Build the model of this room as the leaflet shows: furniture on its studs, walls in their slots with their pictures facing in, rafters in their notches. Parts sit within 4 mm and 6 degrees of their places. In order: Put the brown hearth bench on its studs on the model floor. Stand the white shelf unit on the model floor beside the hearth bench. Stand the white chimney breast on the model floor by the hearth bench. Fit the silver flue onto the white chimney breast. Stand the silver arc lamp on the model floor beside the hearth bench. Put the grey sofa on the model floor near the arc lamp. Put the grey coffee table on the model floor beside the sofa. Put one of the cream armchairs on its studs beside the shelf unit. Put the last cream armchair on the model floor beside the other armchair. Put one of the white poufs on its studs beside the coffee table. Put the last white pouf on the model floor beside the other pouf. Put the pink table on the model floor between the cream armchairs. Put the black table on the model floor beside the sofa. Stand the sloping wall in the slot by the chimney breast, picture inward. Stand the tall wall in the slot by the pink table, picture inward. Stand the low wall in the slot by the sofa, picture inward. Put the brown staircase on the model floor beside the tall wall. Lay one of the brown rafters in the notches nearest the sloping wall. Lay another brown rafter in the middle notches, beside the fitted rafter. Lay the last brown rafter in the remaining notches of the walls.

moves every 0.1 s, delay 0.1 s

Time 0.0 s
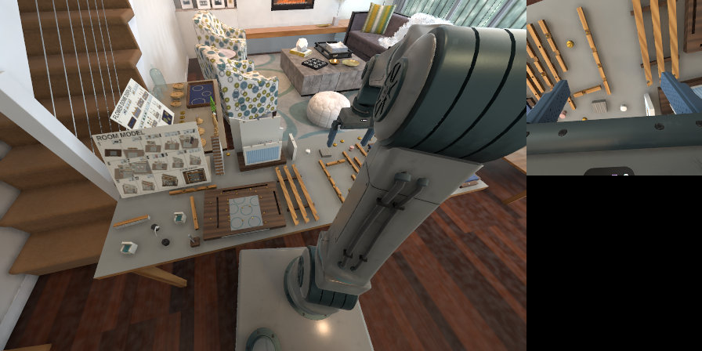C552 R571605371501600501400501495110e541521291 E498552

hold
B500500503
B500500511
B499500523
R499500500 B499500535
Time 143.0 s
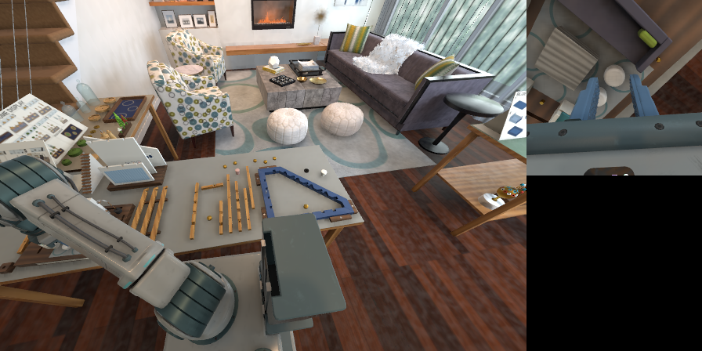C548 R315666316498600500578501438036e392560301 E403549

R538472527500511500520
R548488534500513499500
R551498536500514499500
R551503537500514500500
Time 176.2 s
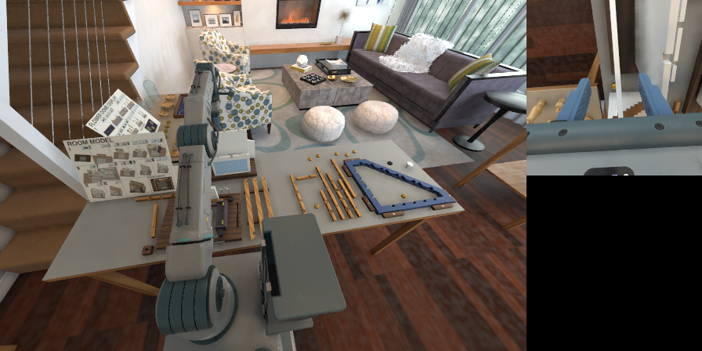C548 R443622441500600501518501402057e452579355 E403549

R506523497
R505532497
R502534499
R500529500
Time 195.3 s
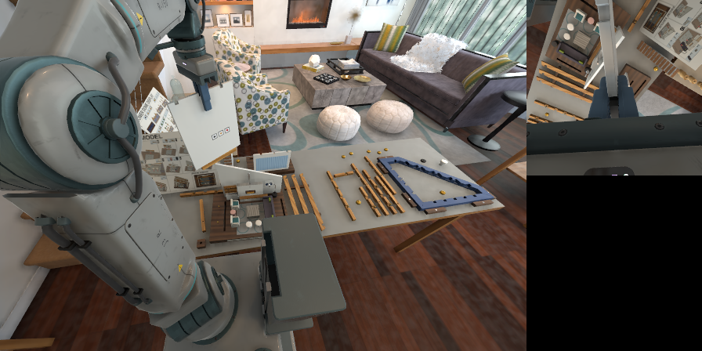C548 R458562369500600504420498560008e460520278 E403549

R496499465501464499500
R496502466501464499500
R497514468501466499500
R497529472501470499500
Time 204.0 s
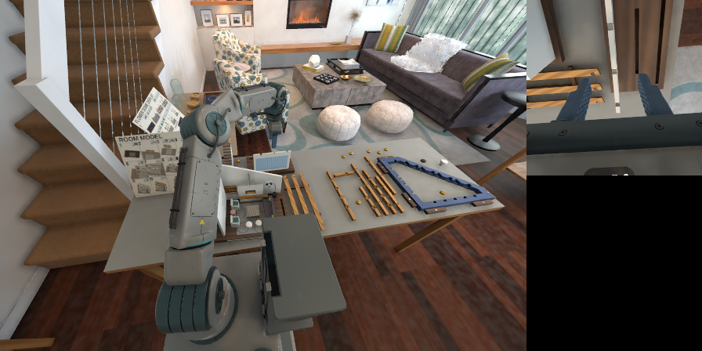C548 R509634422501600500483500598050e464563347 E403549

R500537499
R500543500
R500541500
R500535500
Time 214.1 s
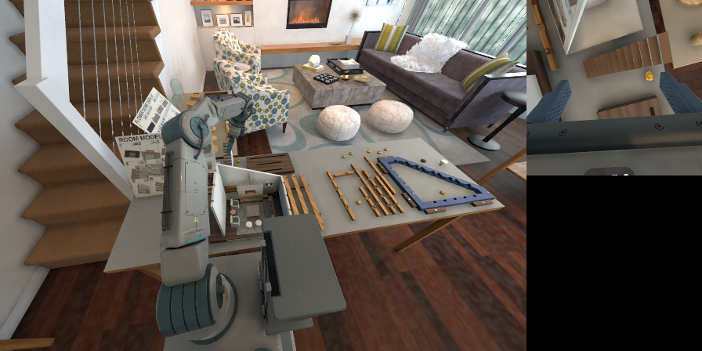C548 R452645432464593495496504600107e451574352 E403549

R489506512503494503500
R497503504502498501500
hold
R500499500
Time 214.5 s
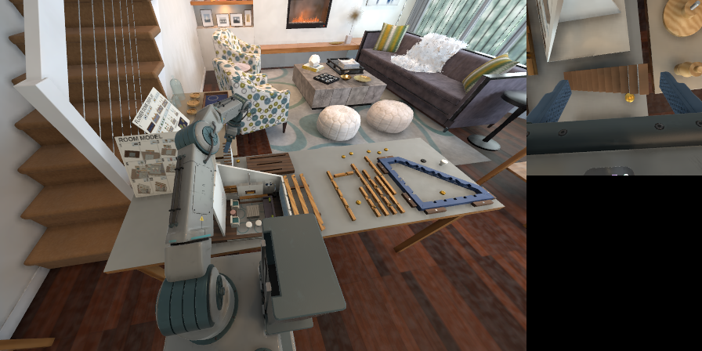C548 R448647436462592495487500599107e452578354 E403549

R500502501
R500515501
R500529500
R500539500
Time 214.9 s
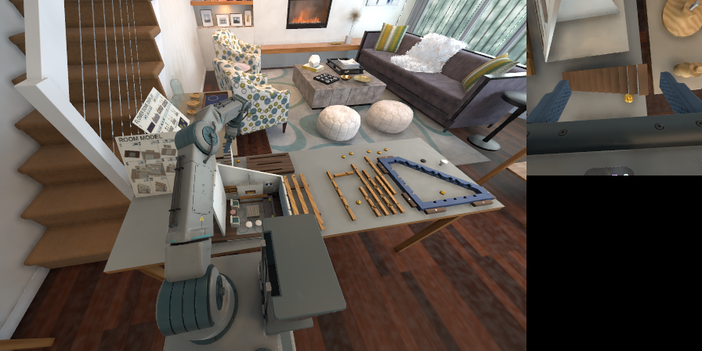C548 R448651437461592496487499599107e452581355 E403549

R500541500
R500534500
R500524500
R500512500
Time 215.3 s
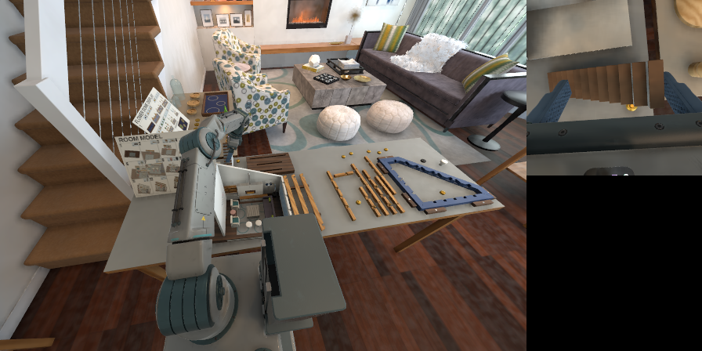C548 R448667437461592495487500599107e452587357 E403549

hold
hold
R500499500500500500460
R500499500500500500460
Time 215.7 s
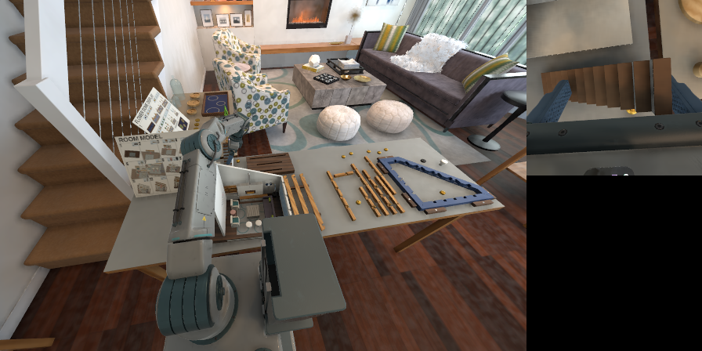C548 R448669437461592496487499599107e452588358 E403549

R500500500500500500460
R500500500500500500490
R500500500500500500490
R500500499500500500490
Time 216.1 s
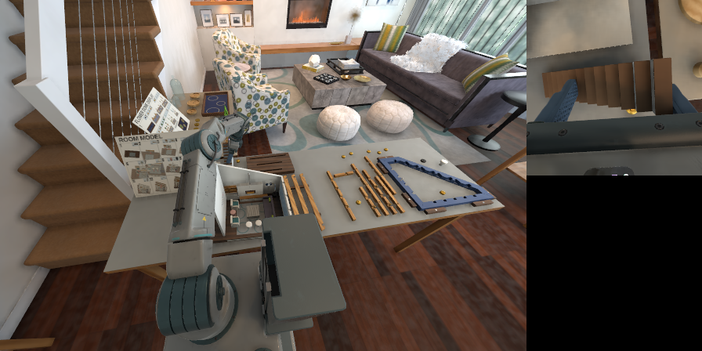C548 R448668437461592495487500599089e452588358 E403549

hold
hold
R500500500
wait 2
R500491500
R500481500
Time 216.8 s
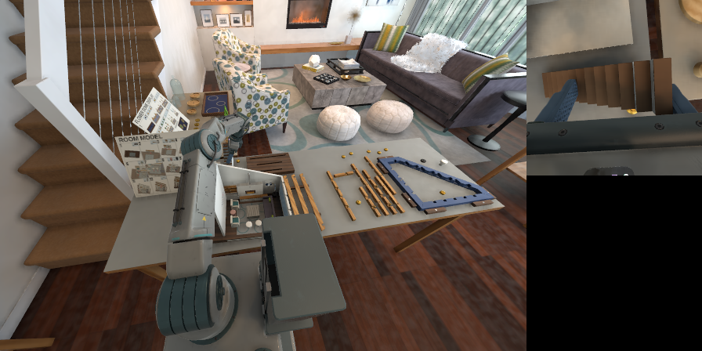C548 R448668437461592495487500599089e452587357 E403549

R500465499502500500500
R500453498504500501500
R500442497508500501500e493458481
R501439495511500501500e491453476
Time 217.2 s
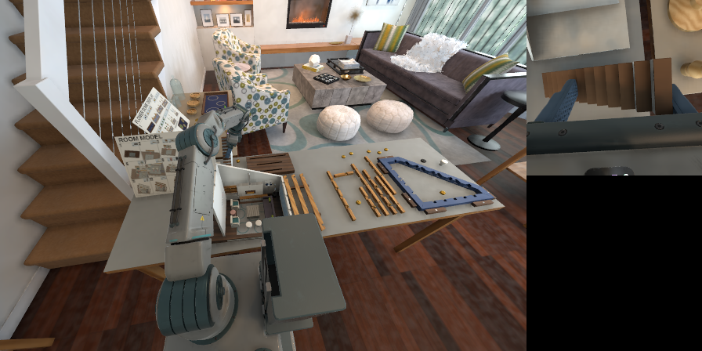C548 R448652436461592499487495599089e451574352 E403549

R500437493511500502500
R501438491509500501500
R502439489507500501500
R501439486
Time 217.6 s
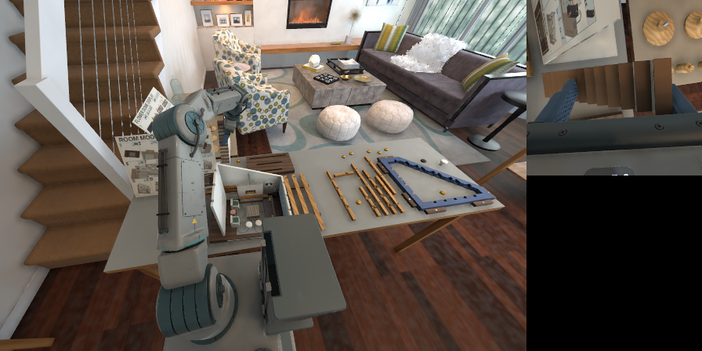C548 R448626433459590513488480597089e449556340 E403549

R502440483502499500500
R500444479
R491462468498500500500
R482484458496500500500
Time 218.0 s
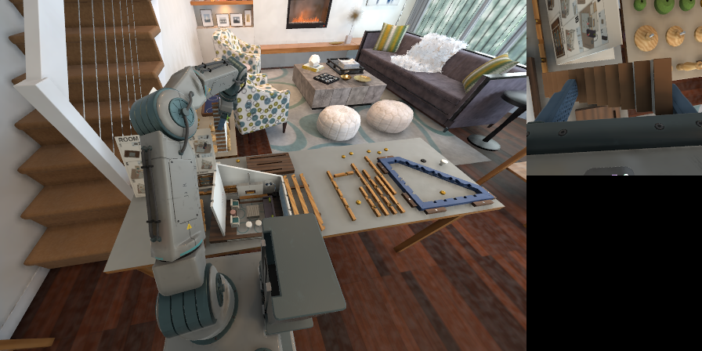C548 R449602425459590516487477597089e449544329 E403549

R474511457496500500500
R472530460496500500500
R472540461495500499500
R472540461495500499500
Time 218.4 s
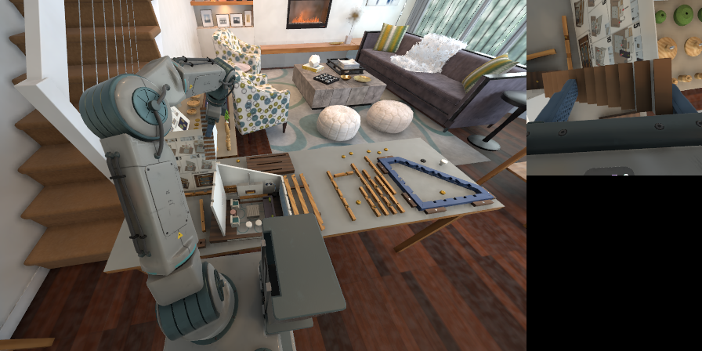C548 R438608408459591511487483598089e443535316 E403549

R472540461496500499500
R472540462496500500500
R472539462495500500500
R472539461495500499500
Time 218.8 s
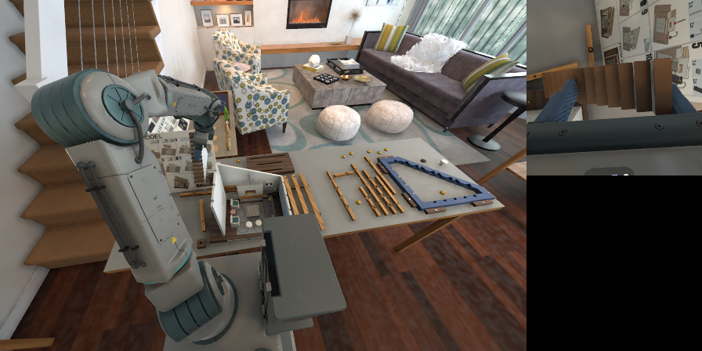C548 R426626391460591506488489599089e439532309 E403549

R473540461496499499500
R473541462496499500500
R474542464495500500500
R475544467496500499500
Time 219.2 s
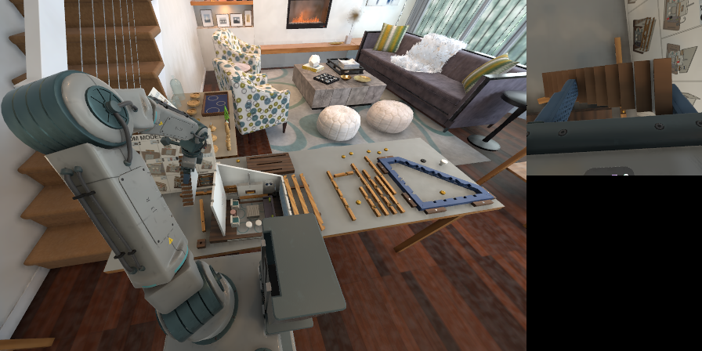C548 R415644375461592500487495599089e434533308 E403549

R480544472497500499500
R486541479498500500500
R493532489
R498522496499500500500
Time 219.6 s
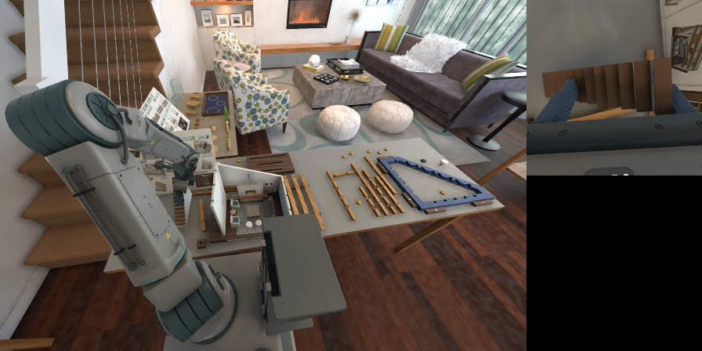C548 R407662364461592496487499599089e428539314 E403549

R500511498
hold
R500499500
hold
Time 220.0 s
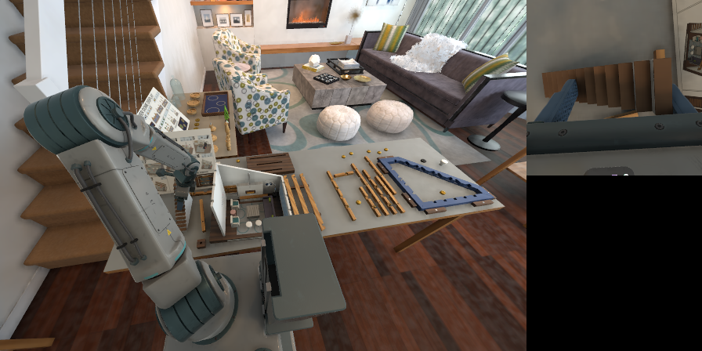C548 R407667364461592495487499599089e427540315 E403549

hold
hold
R500500500
R500502500
R501504500
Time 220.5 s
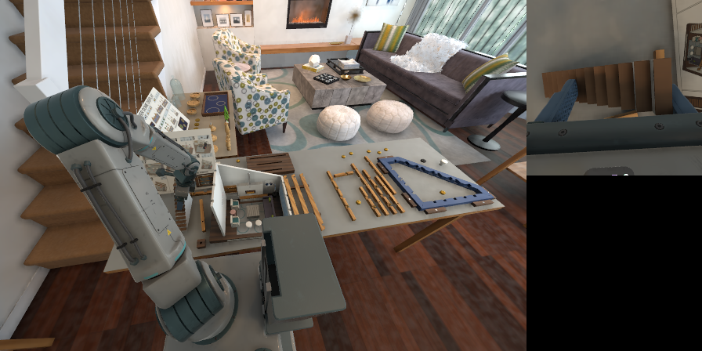C548 R406667364461592495487499599089e427540316 E403549

R501505499
R500503499
hold
R500499500
hold
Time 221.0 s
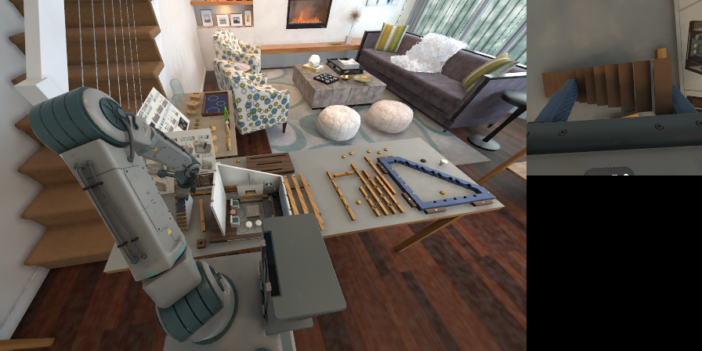C548 R407668363461592495487500599089e427541317 E403549

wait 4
R499500500500500500518
hold
hold
hold
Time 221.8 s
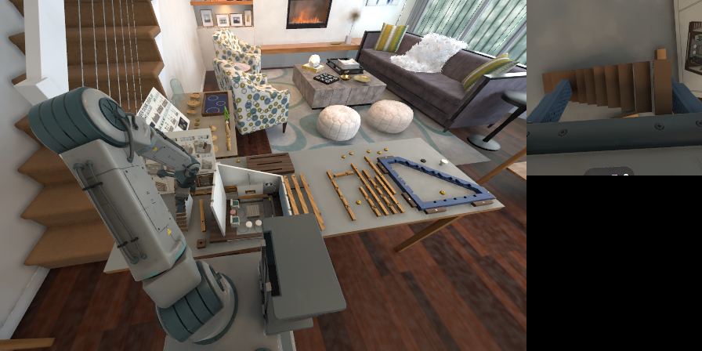C548 R406668364462592495487500599107e427541317 E403549

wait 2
R500489500
R500476500
R500460499
R500450500501498499500
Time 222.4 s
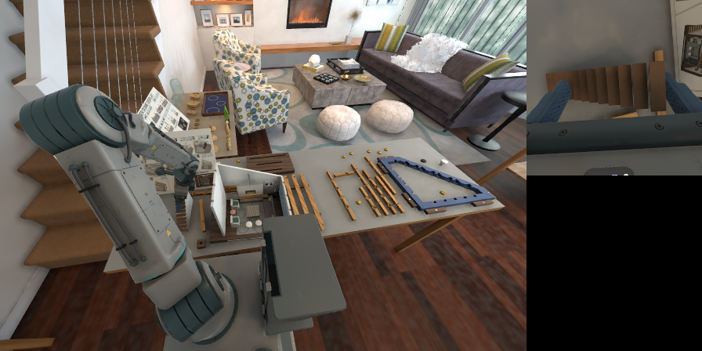C548 R407661364461592495487499599107e429536310 E403549

R500450500504490497500
R500458500508481494500
R500476500510473492500
R500492500511468491500
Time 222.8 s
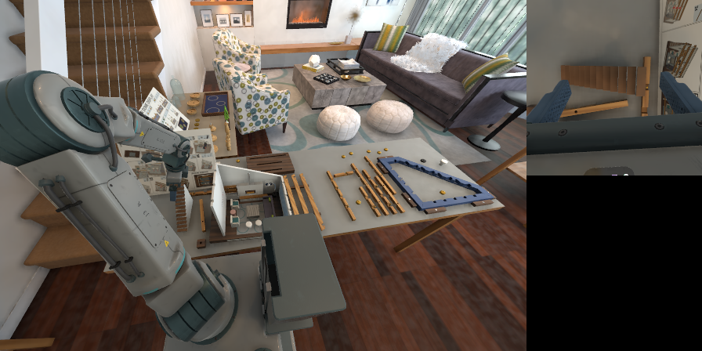C548 R406642364468595497468492594107e434529298 E403549

R500501501510467490500
R499502501509466490500
R499502500508466490500
R500501500506466489500
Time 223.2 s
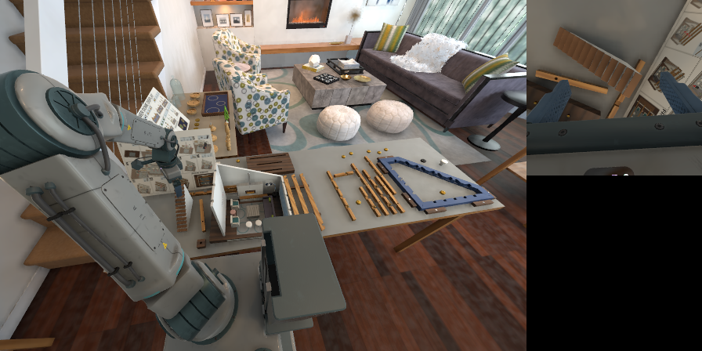C548 R406642364483599498425488566107e432529297 E403549

R501501500505466489500
R500501500503466489500
R500501499502465489500
R500501500501465489500
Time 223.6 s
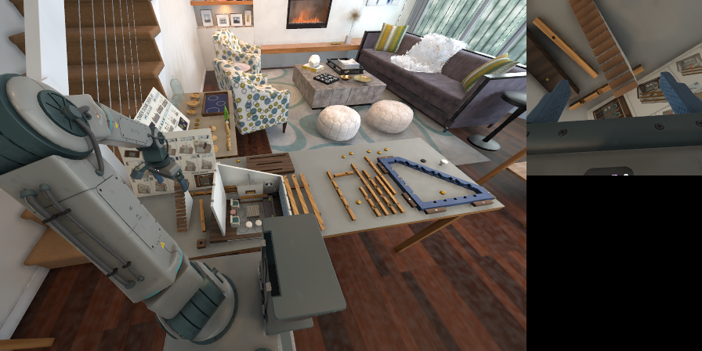C548 R406642364500600501402499520107e429530296 E403549

R500501500499466489500
R500501500497466488500
R500500500496466488500
R500500500495466488500
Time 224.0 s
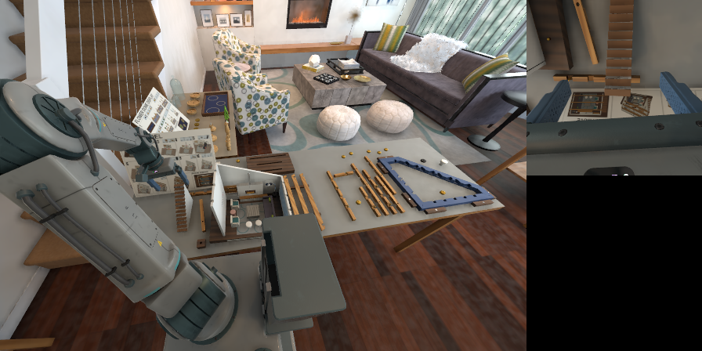C548 R406642364516599503406516469107e425532297 E403549

R501500500494467488500
R500500500492467488500
R500500500491467488500
R500500500490468487500
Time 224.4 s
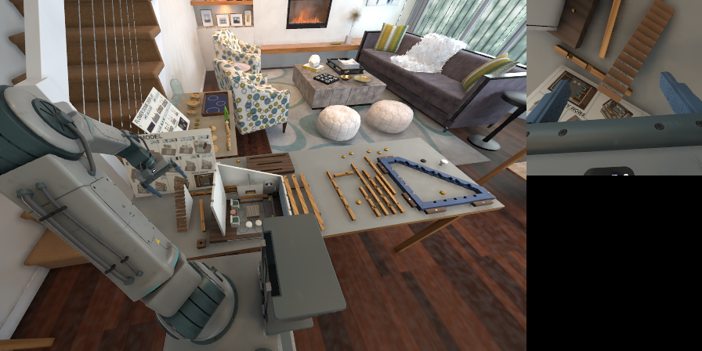C548 R406642364532595505437525426107e421534299 E403549

R500500500488469487500
R500500500486469487500
R500499500485470487500
R500499500486472488500
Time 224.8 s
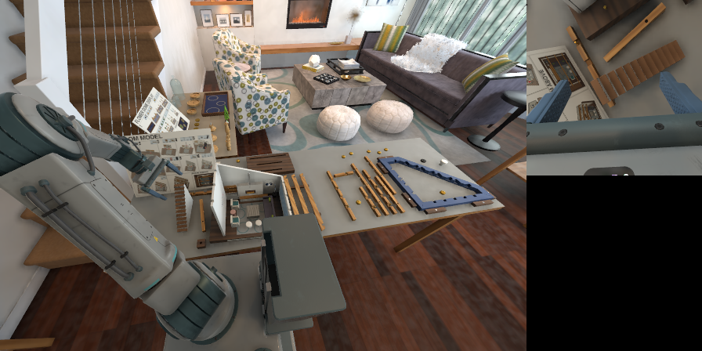C548 R406642364547588507482517403107e417538301 E403549

R500500500488478490500
R501500500491485493500
R500500500495493496500
R500500500499498499500
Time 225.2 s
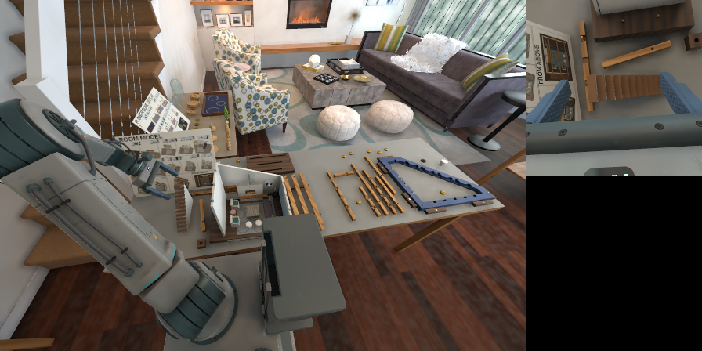C548 R406642364556582508513501401107e415540303 E403549

hold
hold
R500511499500500500500
R500524499
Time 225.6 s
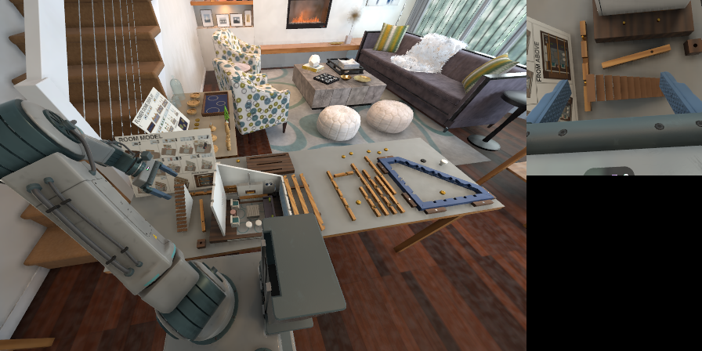C548 R406643364556582509513501401107e414540303 E403549

R500536500
R499542501
R500541500
R500535500
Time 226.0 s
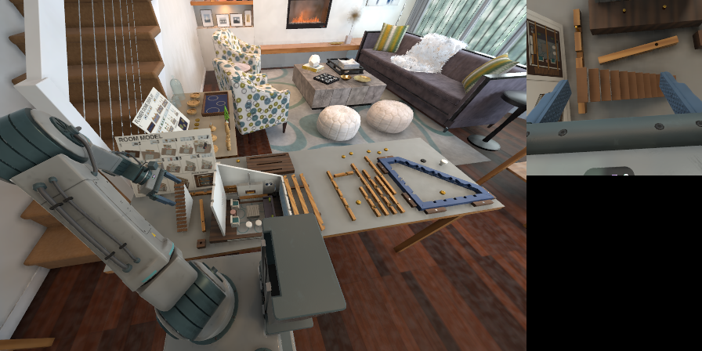C548 R406658364557582508513501401107e407548308 E403549

R500525500
R499517500
R499508499
hold
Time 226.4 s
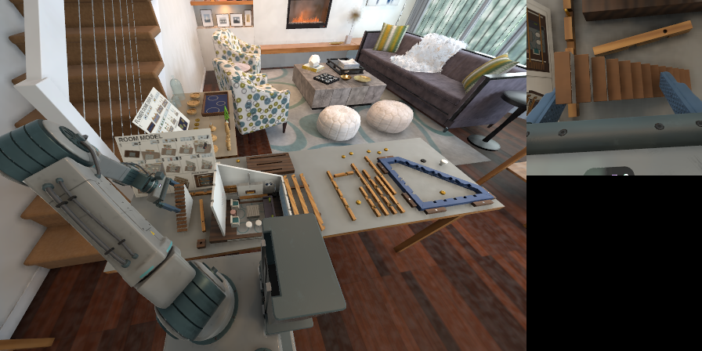C548 R406668363557582508513501401107e404553311 E403549

R500500500
R500500500500500500460
R500500500500500500460
R500500500500500500460
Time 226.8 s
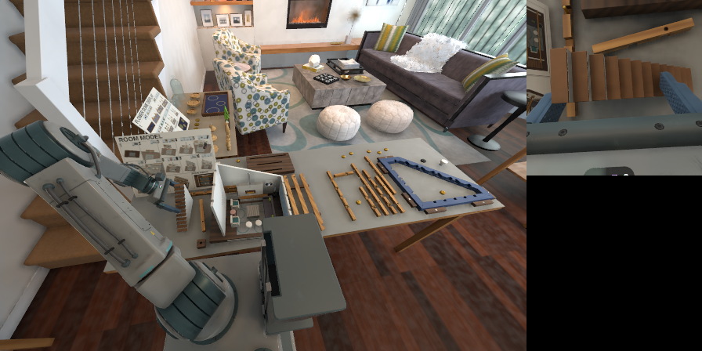C548 R406669363556582508513501401089e404553311 E403549

R501500500500500500490
R501500500500500500490
R501500500500500500490
R500500500
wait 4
R500491500
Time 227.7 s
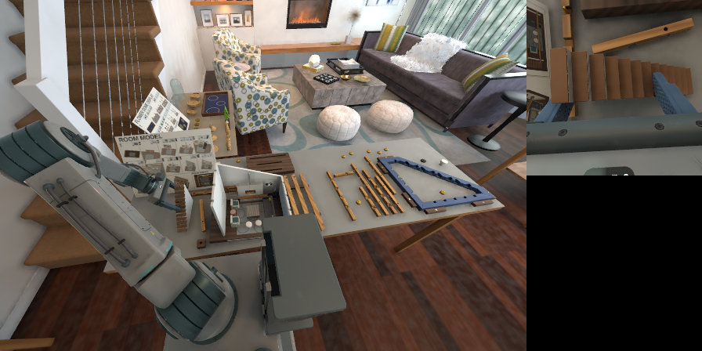C548 R406669363556582508513501401089e404553311 E403549

R502480500
R510466499
R522459497
R538463495
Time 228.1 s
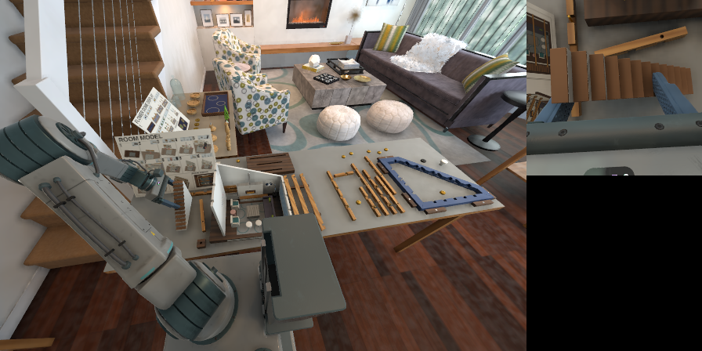C548 R409659363556582508513501401089e411544306 E403549

R551474493
R558486493
R559496493500501499500
R551509493
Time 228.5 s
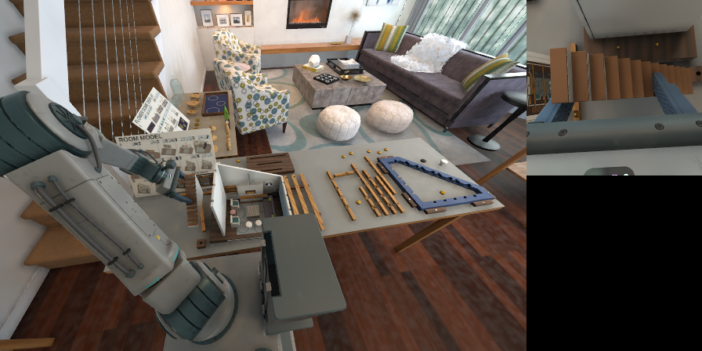C548 R431649361556582509513501401089e423535302 E403549

R539519494
R522521497
R509518499
R501510500
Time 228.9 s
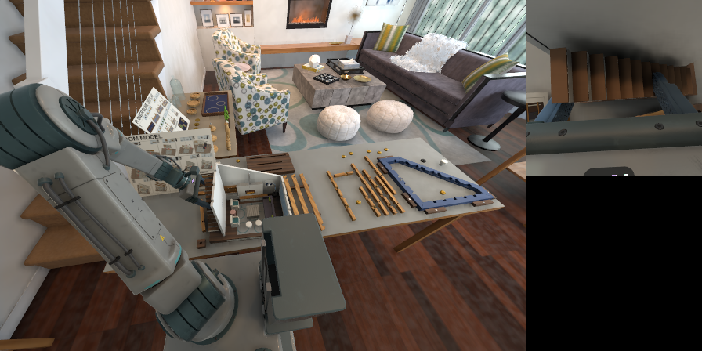C548 R445657359557582508513501401089e423537306 E403549

hold
hold
hold
R501501500
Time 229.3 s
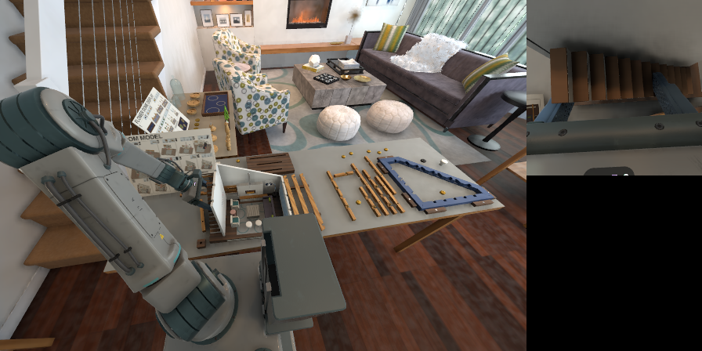C548 R445658359557582508513501401089e423537306 E403549

R503502500
R504502500
R504503500
R503504500
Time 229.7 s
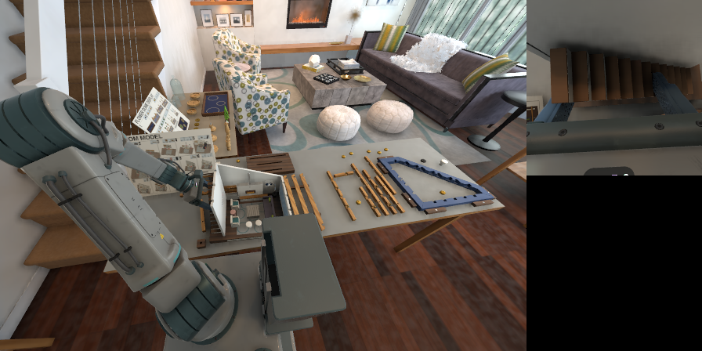C548 R446660359557582508513501401089e422538307 E403549

R501505500
R500505500
R501506500500500500500
R502506500
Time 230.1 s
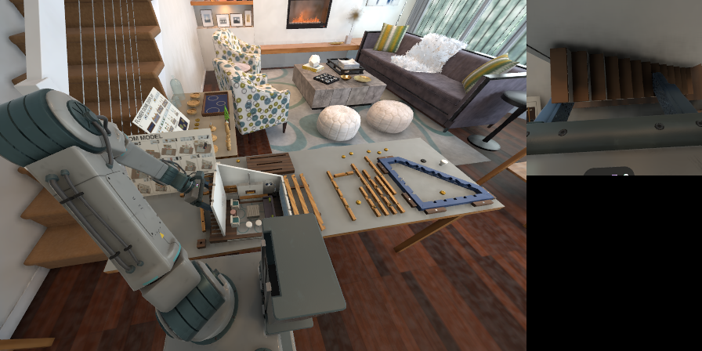C548 R446662360556582508512501401089e422539309 E403549

hold
R501499500500500500500
hold
hold
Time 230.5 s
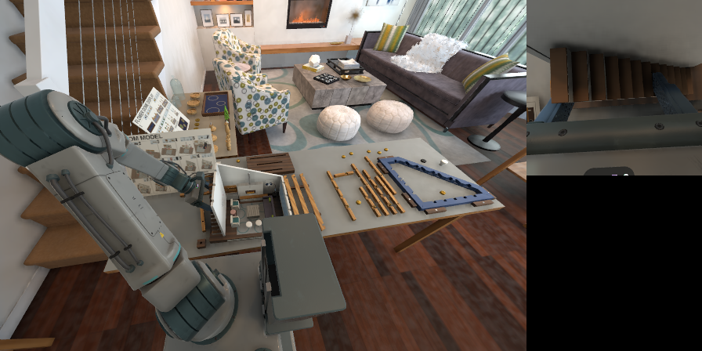C548 R446662359556583508512501401089e422539308 E403549

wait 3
R501500500
hold
R501501500
R501502500
R501502500500500499500
R500499500500500500500
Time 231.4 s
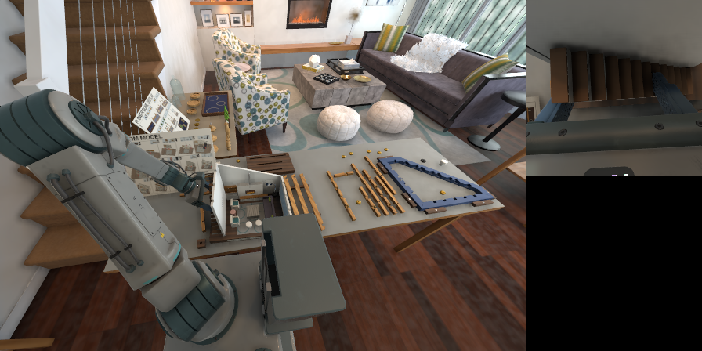C548 R446662360556582508512501401089e421539309 E403549

R501499500500500500500
hold
hold
hold
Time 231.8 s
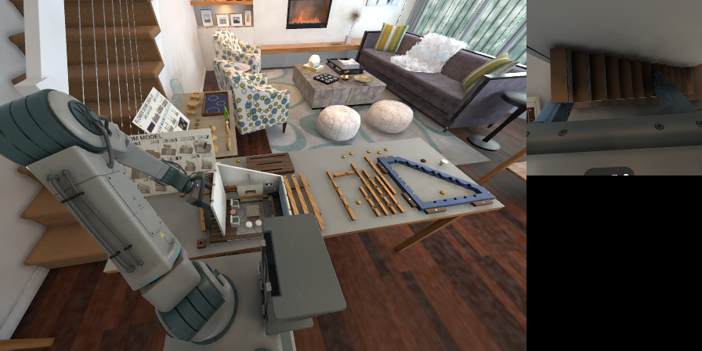C548 R446662360556583508512501401089e422539308 E403549

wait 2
R501500500
R501501500500500499500
hold
R501502500
hold
R500499500
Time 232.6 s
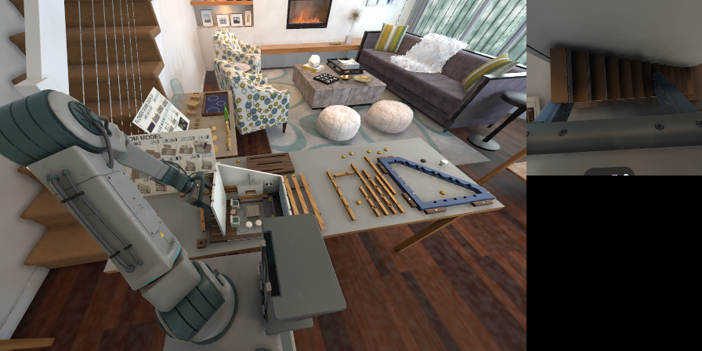C548 R446662360556582508512501401089e421539309 E403549

R501499500
hold
hold
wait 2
R501500500500500499521
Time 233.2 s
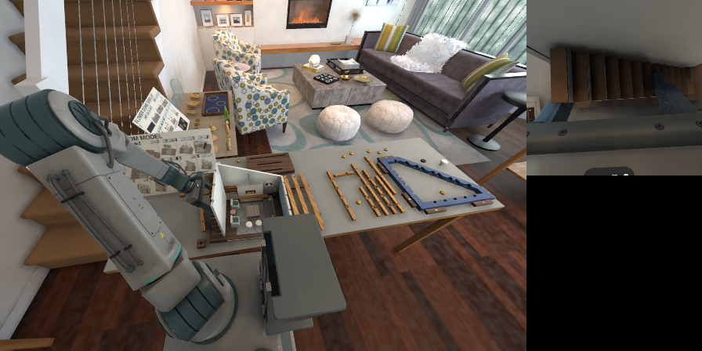C548 R446662360556582508512501401089e422539308 E403549

hold
hold
hold
hold
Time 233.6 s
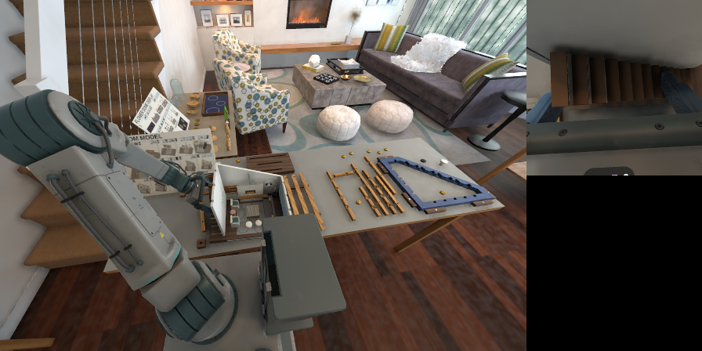C548 R447662360557582508512501401110e421539309 E403549

hold
R500492500
R501483500
R501468499
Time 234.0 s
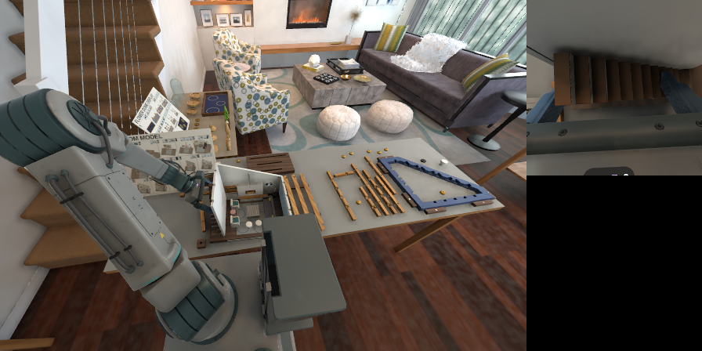C548 R447658360557582508512501401110e423537307 E403549

R500454499
R500442500
R500437500
R500434500
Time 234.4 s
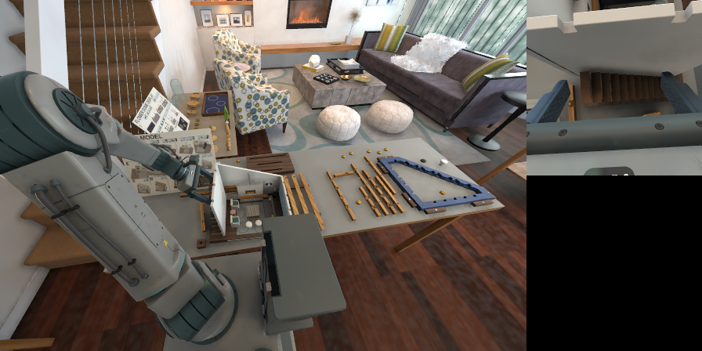C548 R447635359556582508512501401110e436527294 E403549

R502435500
R512442499
R525455498
R542484497
